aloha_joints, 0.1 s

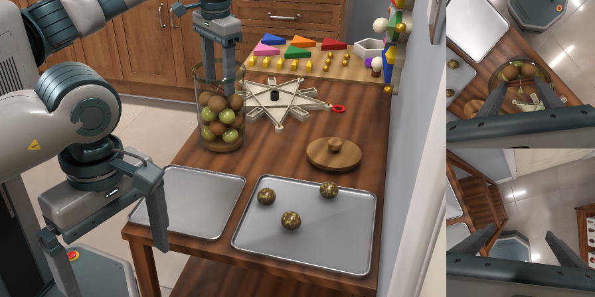R joints 101 41 -86 100 100 -99 76, 605 -220 166, 0 0 -100, -27 -96 0, 128. L joints 116 63 -100 123 107 -95 -60, 474 339 166, 0 1 -100, -87 49 1, 69. Torso joints 581. Base. Camera 925 -511 636, -39 73 -56, 90 44 -5
[2.021, 1.105, -1.740, 2.142, 1.861, -1.665, -1.054, 0.54, 1.770, 0.707, -1.507, 1.744, 1.751, -1.734, 1.334, 1.00, 0.581, 0.000, 0.000, 0.000]

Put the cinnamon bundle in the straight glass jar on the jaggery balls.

[2.010, 1.109, -1.745, 2.148, 1.849, -1.654, -1.047, 0.58, 1.770, 0.707, -1.507, 1.744, 1.751, -1.733, 1.334, 1.00, 0.581, 0.000, 0.000, 0.000]
